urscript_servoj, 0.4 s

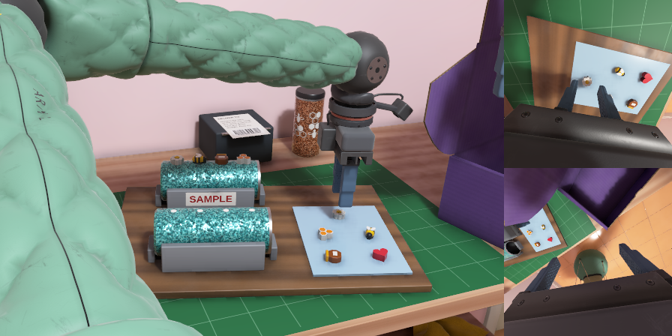R joints 115 39 -94 103 -69 97 -116, 730 -123 1073, 0 0 -100, 0 -100 0, 110. L joints 108 32 -111 94 104 -78 -27, 833 102 861, 0 0 -100, -100 -9 0, 37. Torso joints 481. Camera 29 249 1276, 90 0 -43, 1 -100 4
servoj([2.0114, 0.6794, -1.6492, 1.7964, -1.2002, 1.6859, -2.0165]) # right
rq_move(0) # right
servoj([1.8889, 0.5550, -1.9311, 1.6340, 1.8238, -1.3665, -0.4761]) # left
rq_move(169) # left
set_torso([0.481])

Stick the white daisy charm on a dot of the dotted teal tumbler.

servoj([1.8574, 0.5564, -1.9368, 1.6329, 1.7970, -1.3456, -0.4654]) # left
